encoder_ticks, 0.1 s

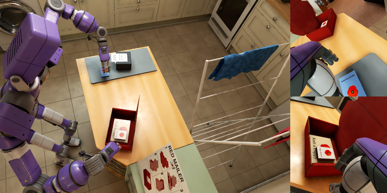R joints 54 40 -16 111 73 -85 -23, 477 -162 918, -2 10 -100, 52 85 7, 31, tips 15 24 124, 21 70 125, 4 70 125, -12 71 122. L joints 68 107 -72 106 143 -52 -94, 302 422 894, -2 -4 -100, -41 91 -3, 96, tips 14 12 123, 21 -105 124, 4 -106 125, -13 -107 122. Torso joints 417. Base. Camera 580 -431 1986, 3 51 -86, 99 12 11
2666,2499,1864,3310,2876,1085,1790,31,15,24,124,21,70,125,4,70,125,-12,71,122,2818,3271,1229,3255,3671,1451,982,96,14,12,123,21,-105,124,4,-106,125,-13,-107,122,417,0,0,2048

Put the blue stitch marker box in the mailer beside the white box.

2666,2500,1864,3311,2876,1085,1791,31,15,24,124,21,70,125,4,70,125,-12,72,122,2806,3237,1205,3234,3659,1471,953,96,15,12,123,21,-105,125,5,-106,125,-13,-107,122,417,0,0,2048
